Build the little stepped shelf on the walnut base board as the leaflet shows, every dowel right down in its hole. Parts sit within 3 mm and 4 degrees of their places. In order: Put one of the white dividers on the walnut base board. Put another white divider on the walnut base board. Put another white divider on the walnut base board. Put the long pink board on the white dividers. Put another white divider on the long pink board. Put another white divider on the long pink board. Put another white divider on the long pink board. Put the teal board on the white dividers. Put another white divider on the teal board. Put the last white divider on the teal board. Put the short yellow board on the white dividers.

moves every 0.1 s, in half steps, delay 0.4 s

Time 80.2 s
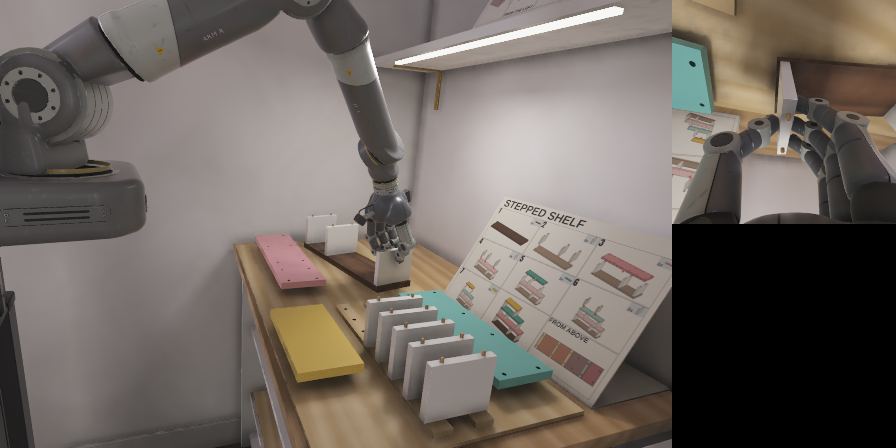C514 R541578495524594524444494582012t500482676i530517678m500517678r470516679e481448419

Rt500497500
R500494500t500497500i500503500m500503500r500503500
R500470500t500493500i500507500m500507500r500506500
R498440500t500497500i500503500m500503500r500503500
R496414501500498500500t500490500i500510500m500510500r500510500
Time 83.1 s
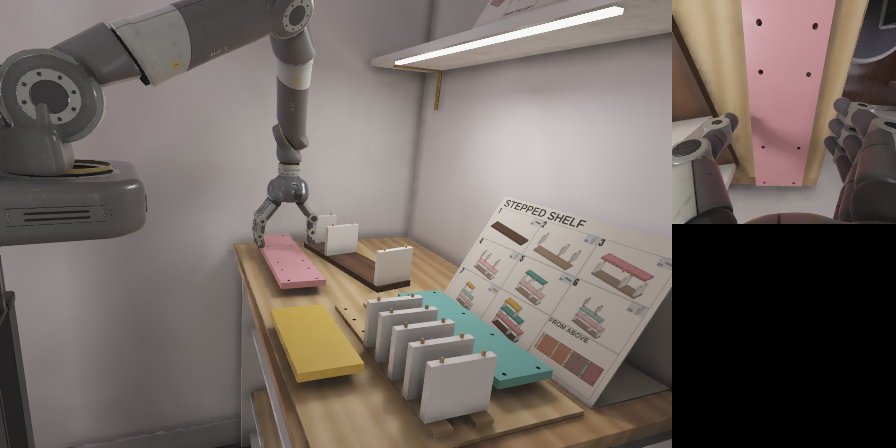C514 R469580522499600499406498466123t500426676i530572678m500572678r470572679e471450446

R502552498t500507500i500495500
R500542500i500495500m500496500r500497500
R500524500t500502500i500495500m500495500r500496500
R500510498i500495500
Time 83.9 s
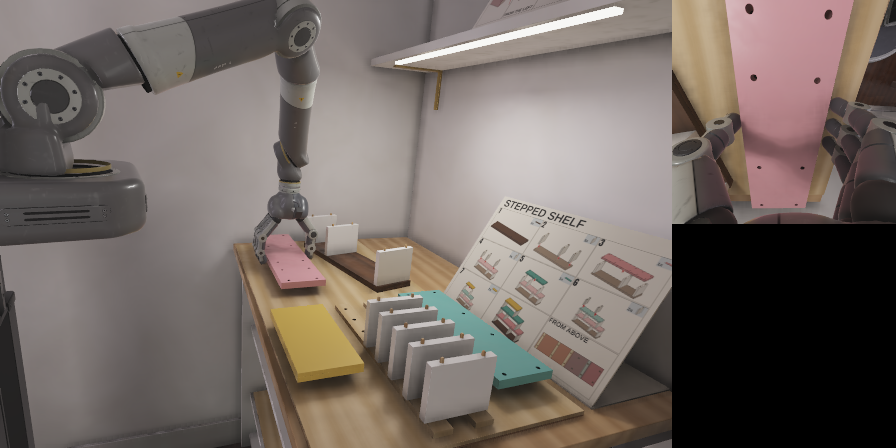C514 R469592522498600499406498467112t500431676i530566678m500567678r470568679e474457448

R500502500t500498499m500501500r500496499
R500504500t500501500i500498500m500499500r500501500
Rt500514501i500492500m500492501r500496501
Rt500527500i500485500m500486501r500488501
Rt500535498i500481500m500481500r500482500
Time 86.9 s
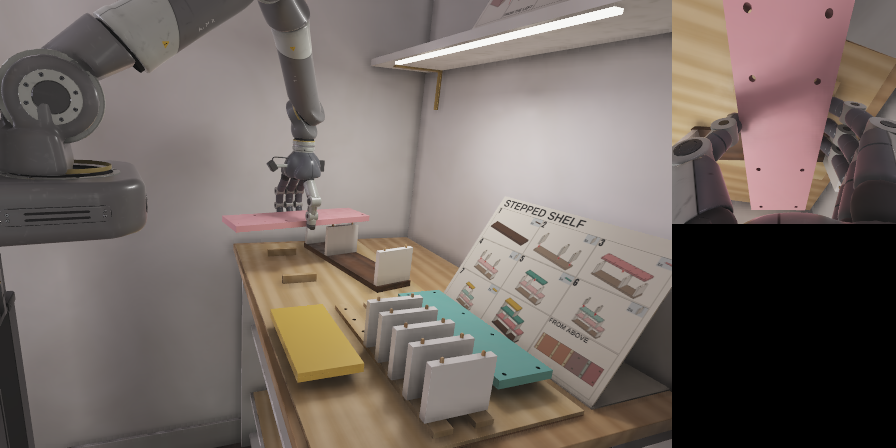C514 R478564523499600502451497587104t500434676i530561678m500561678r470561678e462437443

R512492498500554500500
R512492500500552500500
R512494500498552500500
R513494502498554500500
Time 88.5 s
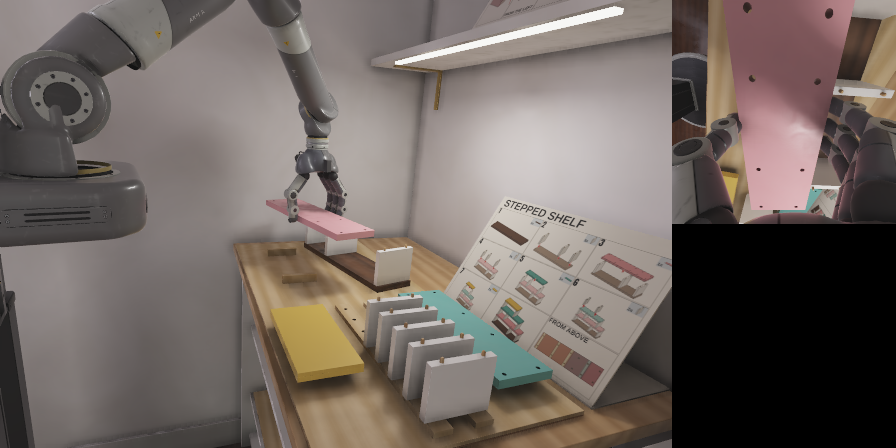C514 R488561524502600501584498553104t500434676i530561678m500561678r470561678e453434451

R572502528
R579502531
R581500532
R577502531502502500500
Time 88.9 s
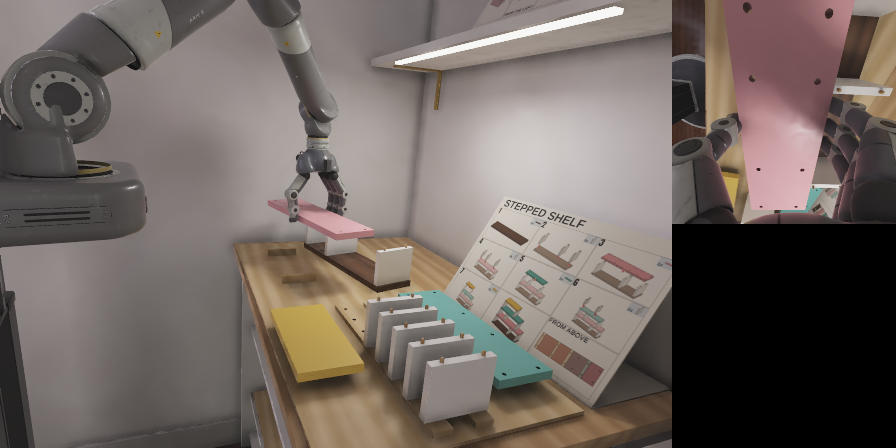C514 R490561525502600501585498553104t500434676i530561678m500561678r470561678e454435451

R563508525
R546512518
R524518510
R509524505
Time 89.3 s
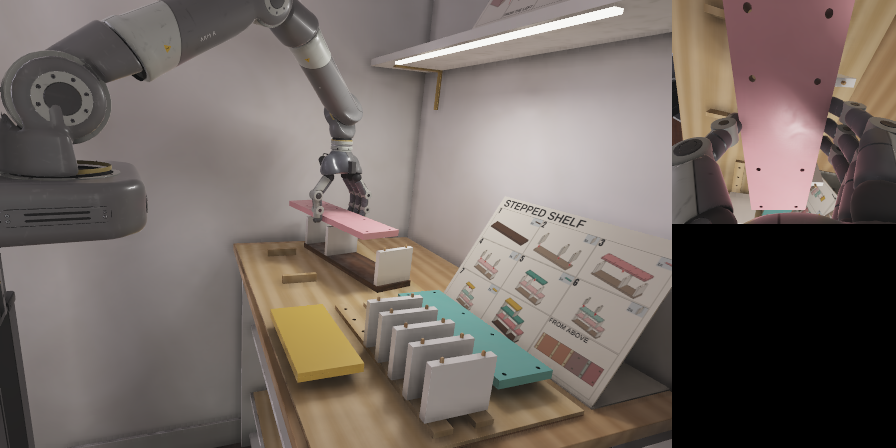C514 R507562531502600500585498553104t500434676i530561678m500561678r470561678e461447456

R500522500e510512500
R500516500
R500512498
R498512500
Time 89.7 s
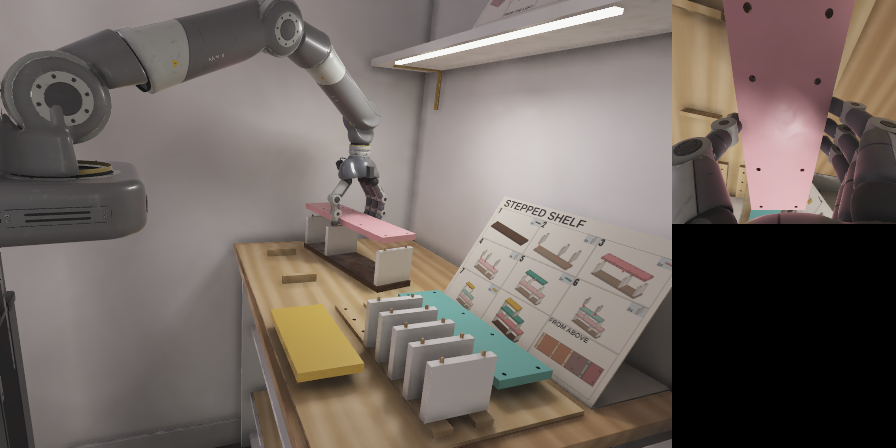C514 R517566536501600501585499552104t500434676i530561678m500561678r470561678e465458460

hold
R500502500
hold
hold
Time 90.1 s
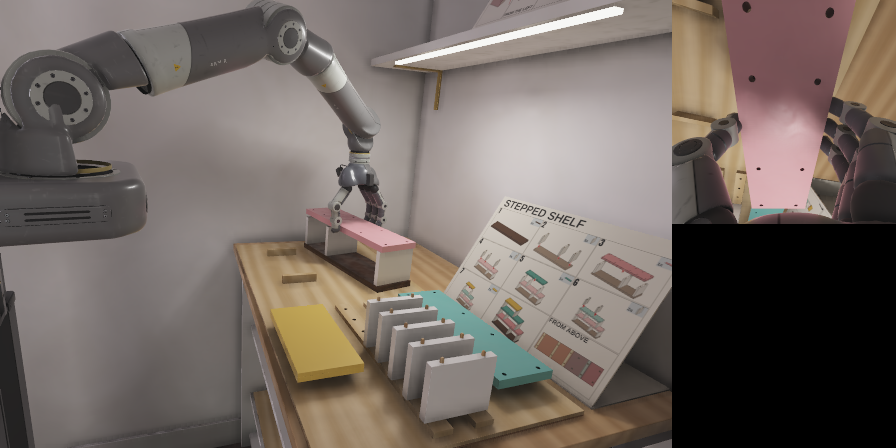C514 R518570536502600501585498552104t500434676i530561678m500561678r470561678e466460460

R500504498t500518500i500490500m500491500r500492500
R500502498t500499500i500499500m500499500r500499500
Rt500499500i500501500m500501500r500501500
R500500500t500498500i500503500m500503500r500503500
Rt500497500i500504500m500504500r500504500
Rt500493500i500508500m500508500r500508500
Rt500493500i500508500
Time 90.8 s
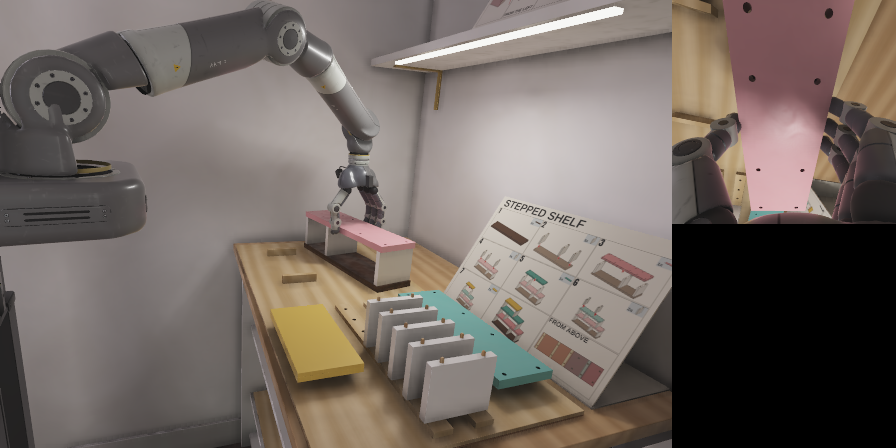C514 R518571536502600501585498552106t500433676i530561678m500562678r470562678e466461461

Rt500496500i500505500m500505500
Rt500499500
hold
R500494500t500507500i500496500m500496500r500496500
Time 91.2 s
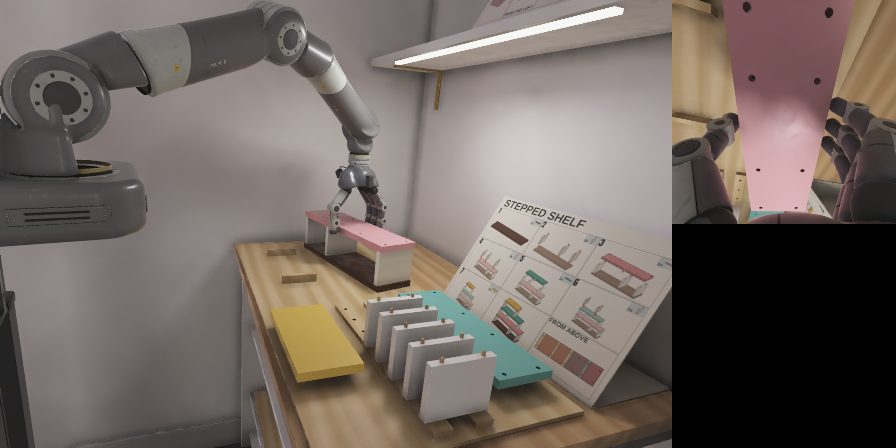C514 R518571536502600501585498552117t500428676i530568678m500568678r470568678e467461460

R500468498i500495500m500495500
R499440496t500510500i500492500m500491500r500492500
R501418486498496498500t500501500i500499500m500499500r500499500
R503418469498488498500t500509501i500495501m500495501r500495501
R507448438495478497500t500502500i500493500m500493500r500494500
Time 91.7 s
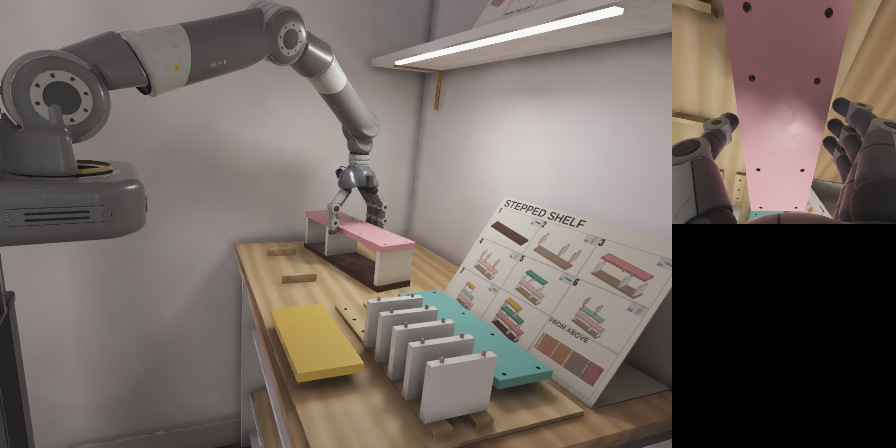C514 R518571536502600501585498552120t500427676i530570678m500570678r470570678e466461460

R512484406495468493500t500508500i500489500m500488500r500489500
R514506394495464493500t500508499i500489499m500489499r500490499
R512510394493464493500t500508500i500488500m500488500r500489500
R510514397492464491500t500507500i500488500m500488500r500488500
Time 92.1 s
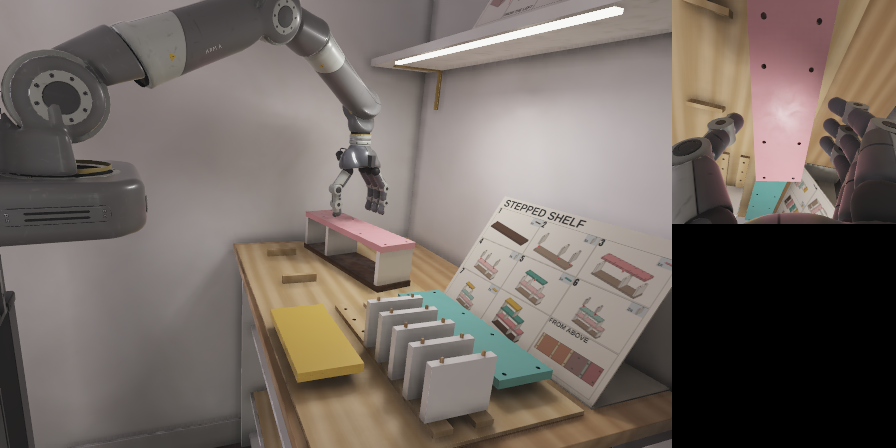C514 R518556533503600501583497556108t500434676i530565678m500565678r470565678e464450456

R510514397492464491500t500506500i500488500m500488500r500488500e498460441
R512512394492466491500t500507500i500488500m500488500r500488500
R514512394493466493500t500511500i500488500m500488500r500488500
R512514396493464493500t500511500i500488500m500488500r500488500
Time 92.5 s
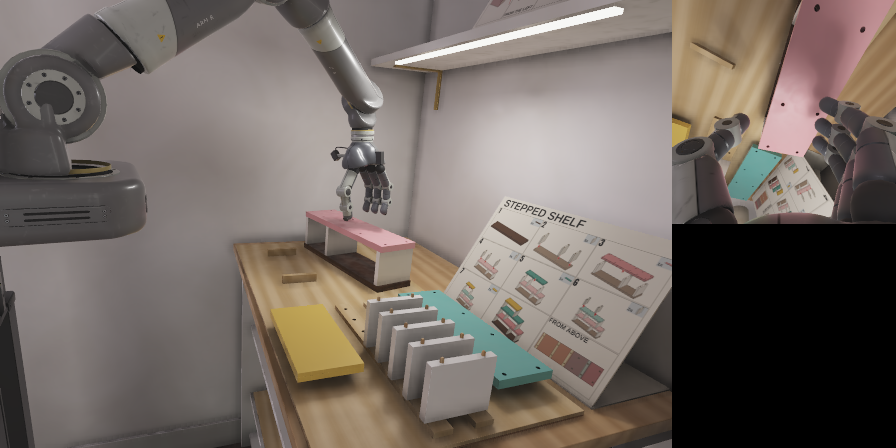C514 R521555511509600498566495575086t500442676i530552678m500551678r470553678e463438443

R512514396492464491500t500512500i500488500m500488500r500488500
R510514395492464491500t500512500i500489500m500489500r500488500
R512512394495464493500t500512500i500495500m500495500r500495500
R512512394495464493500t500513500i500496500m500496500r500495500
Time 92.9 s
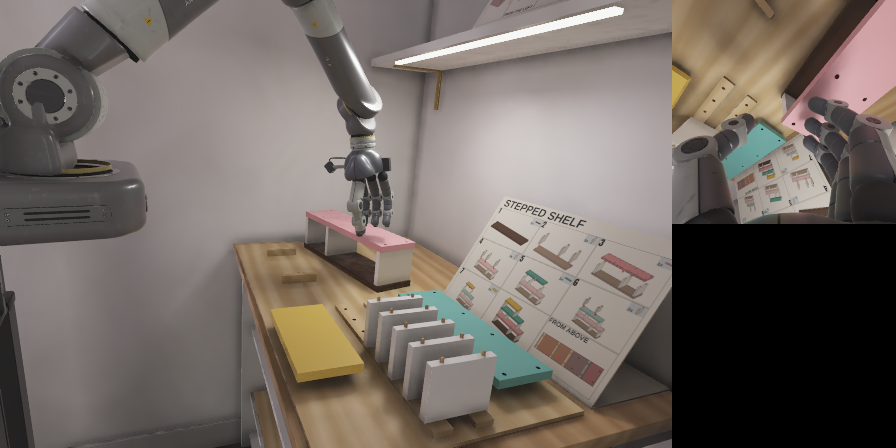C514 R523558488516599497542496590063t500450676i530537678m500536678r470538678e462429430

R512514394492466491500t500507500i500499500m500499500r500498500
R512514396492466491500t500509497i500493498m500494498r500493498
R512512396494464491500t500504500i500499500m500499500r500499500
R512512394494464491500t500506498i500498499m500498499r500497499
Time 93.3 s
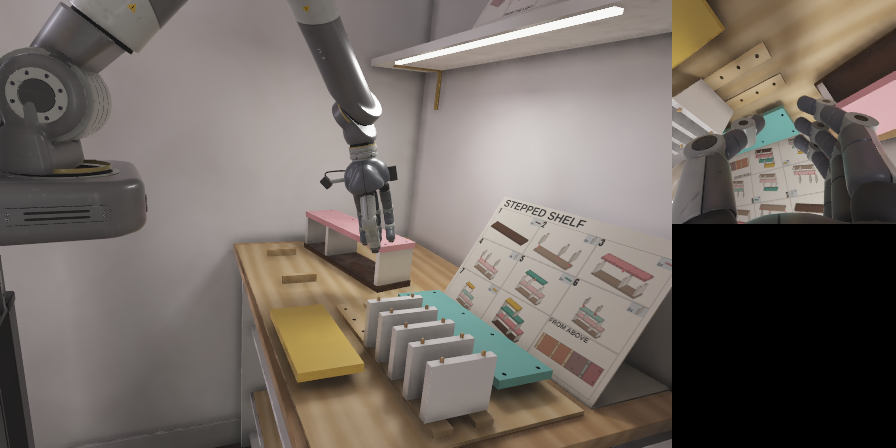C514 R526561465524597498515498599037t500464676i530524678m500524678r470525678e459423419

R511512401495468493500t500513496i500495498m500495498r500494498
R509510423495474495500t500501500i500500501m500500501r500500501
R507508446495482495500t500504499i500498500m500498500r500498500
R503504473497492496500t500495503i500504502m500504502r500504502
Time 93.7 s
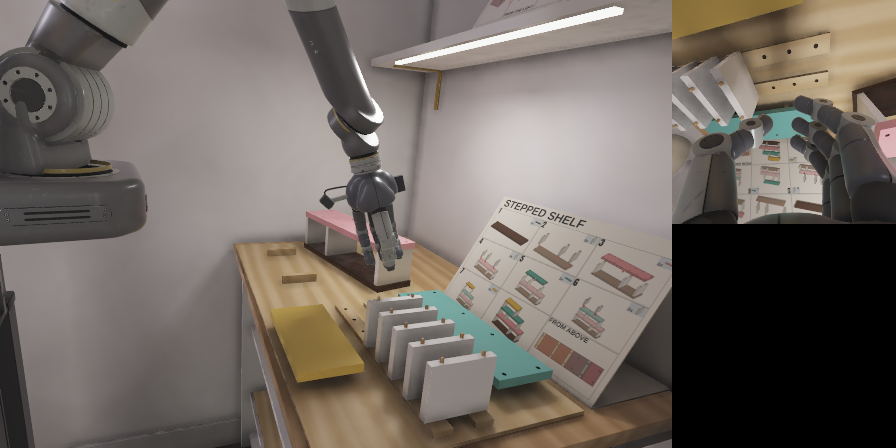C514 R529564442530595501488503599023t500474675i530520677m500520677r470521677e457420408

R501500494500498500500
hold
Rr500502500
R500502500t500499500m500501500
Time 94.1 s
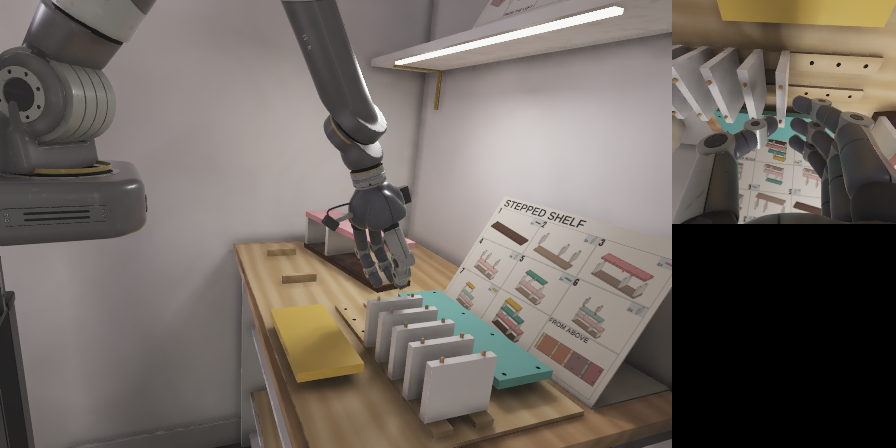C514 R530566425534594504469507595016t500480674i530519677m500519677r470519677e456419399

R500516500498500498500
R502534502
R500546502
R500548500
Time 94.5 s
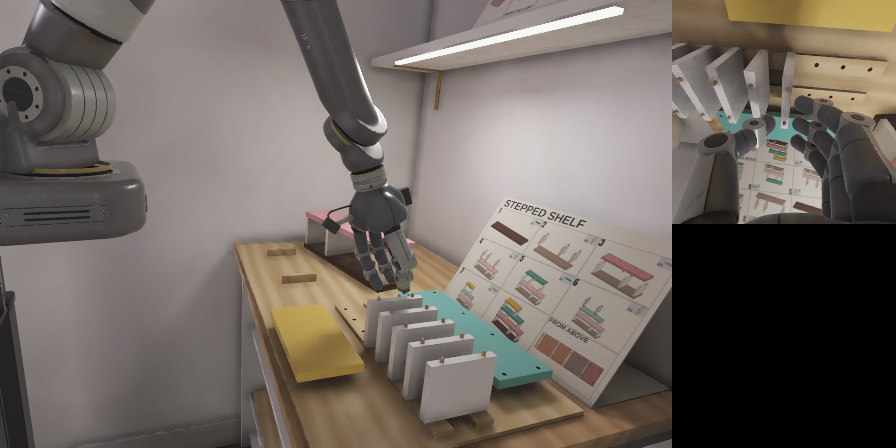C514 R530566423534594504467508594022t500476676i530522678m500521678r470521679e457419398

R500538500
R500528500t500504500i500495500m500495500r500495500
R498516498504500501500t500505500i500494500
R500504498511500504500t500505500i500494500m500494500r500494500
